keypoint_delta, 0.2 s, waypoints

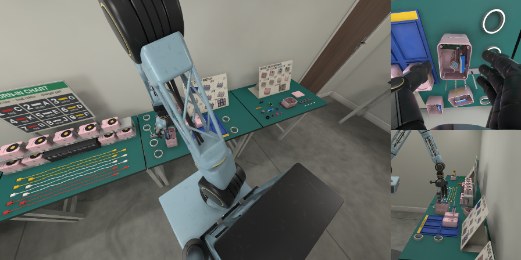R -190 745 549, -2 100 7, -97 0 -23, 96, tips 0 -61 176, 30 58 178, 0 58 178, -30 59 178. Camera 1698, 0 80 60, 100 0 0

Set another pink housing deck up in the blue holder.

R500506500505501500495499500t500500500i500500500m500500500r500500500
